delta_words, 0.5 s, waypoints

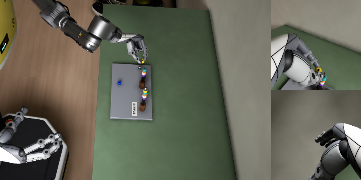R -166 886 532, 63 -7 77, 77 4 -63, 104, tips 9 -10 133, 25 112 135, 7 113 135, -11 113 131. L 139 1266 1097, 46 76 -46, -71 0 -71, 4, tips 16 -35 134, 18 -62 136, 7 -47 71, -11 -46 62. Base. Camera 1444, 7 80 59, 100 -9 0

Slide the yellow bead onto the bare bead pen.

R right 0 tipaway 0 L right 10 down 1 near 13 close 4t501494498i501506498m500500500r500500500 B500500500
